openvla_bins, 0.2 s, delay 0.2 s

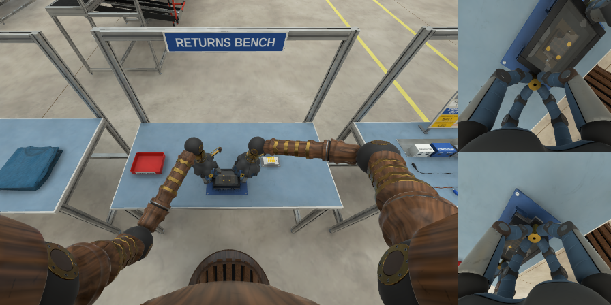R 77 128 1047, -17 56 81, -13 81 -58, 21, tips 0 -20 178, 19 0 177, -1 20 178, -21 0 179. L -105 129 1046, 17 55 82, 98 0 -21, 21, tips 0 21 178, 20 0 177, -1 -19 177, -20 1 178. Base. Camera 1025, 0 -56 -83

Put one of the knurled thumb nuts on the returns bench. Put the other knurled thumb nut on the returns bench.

128 128 128 141 85 65 7 128 128 128 128 128 128 128 128 128 128 128 128 128 128 128 114 85 64 7 128 128 128 128 128 128 128 128 128 128 128 128 128 128 128
